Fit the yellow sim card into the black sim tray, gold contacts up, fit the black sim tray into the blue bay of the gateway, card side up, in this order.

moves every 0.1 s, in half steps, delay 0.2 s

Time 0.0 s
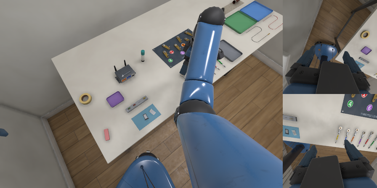C565 R553625343500600500557500582094e531577267 L383599252500600500557500582094e422565187

hold
B499498499
B498492498
R502500500 B497485496
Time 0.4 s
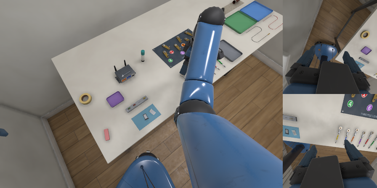C565 R553625343500600500557500582094e531577267 L383599253500600500557500582094e422565187

B495478494
B493471492
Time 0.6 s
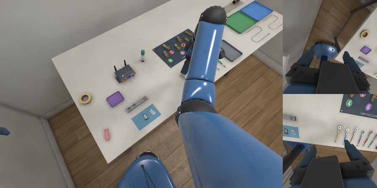C565 R555624344500600500557500582094e532577268 L384599254500600500557500582094e423565188

B491465490
B490462489
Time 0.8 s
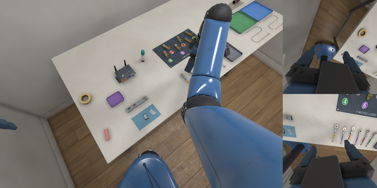C565 R561625347500600500558500581094e536577271 L389599259500600500558500581094e427565192

B490460489
B490458489
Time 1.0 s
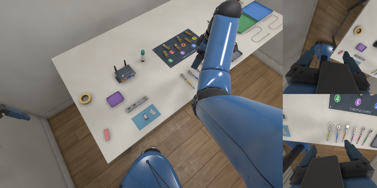C565 R571625352500600500560500580094e544577276 L398599267500600500559500580094e433565198

B489458488
B489460488
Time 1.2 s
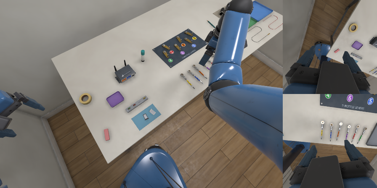C565 R581625357500600500561500579094e553577281 L407599275500600500561500579094e441565206

B491462489
B492466491
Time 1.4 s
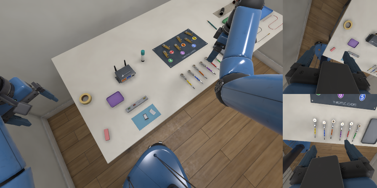C565 R592625362500600500563500578094e562577287 L416599283500600500562500578094e449565213

B493472492
B494478494
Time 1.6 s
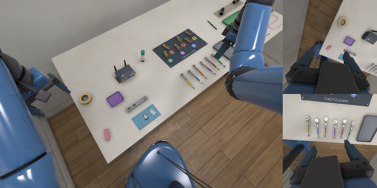C565 R604625368499600500564501577094e575577294 L427599292500600500564500577094e460565223

B496485496
B498492498
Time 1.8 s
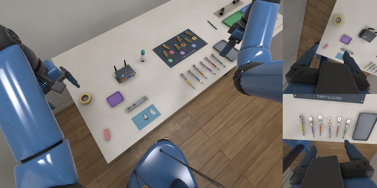C565 R609626370499600500565501576094e578577295 L431599295500600500564500576094e462565225

hold
hold
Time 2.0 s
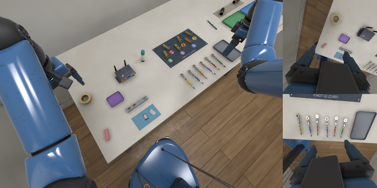C565 R612625371499600500565501576094e582577297 L434599298500600500565500576094e466565228

hold
hold
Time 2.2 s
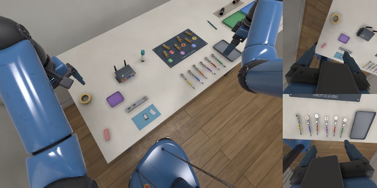C565 R612625371500600500565500576094e582577297 L434599297500600500565500576094e466565228

hold
R500502500500500500460
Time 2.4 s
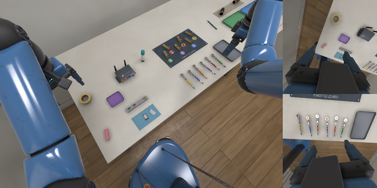C565 R611625370500600500565500576094e582577297 L433599297500600500565500576094e466565228

R491502491500502500460
R477504482500502500460
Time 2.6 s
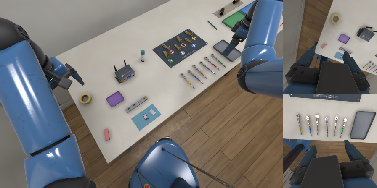C565 R612625371500600500565500576094e582577297 L434599297500600500565500576094e466565228

R462510469500504500500
R449514458500506500500
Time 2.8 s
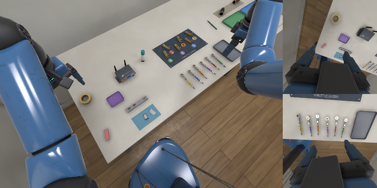C565 R610626370500600500566500575094e582578296 L434599297500600500565500576094e466565228

R434520447500508500460
R424524440500508500473
